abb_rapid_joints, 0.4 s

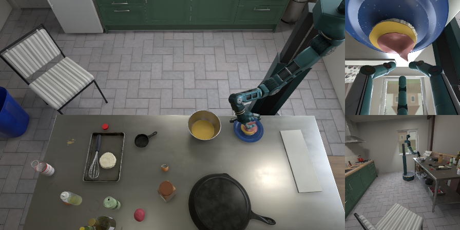R joints 54 36 67 43 -108 168, 392 -237 982, -20 72 -66, -92 9 37, 35, tips 0 -26 152, 22 13 152, -22 13 152. Torso joints 756. Base. Camera 1149 -581 2306, -46 -12 -88, -22 98 -2
MoveAbsJ [53.6,36.3,66.7,43.1,-107.7,167.8], vmax, fine, tool0;
g_MoveTo 34.9;
Set_thumb [0.0,-26.1,152.5];
Set_index [22.1,12.8,152.5];
Set_middle [-22.2,12.8,152.4];
Set_torso [756.5];
Set_base [0.0,0.0,0.0];

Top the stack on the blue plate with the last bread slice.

MoveAbsJ [51.7,30.9,86.9,39.1,-108.2,166.3], vmax, fine, tool0;
g_MoveTo 45.9;
Set_thumb [0.0,-31.1,152.5];
Set_index [27.1,15.8,152.5];
Set_middle [-27.2,15.8,152.4];
Set_base [0.1,0.0,0.0];
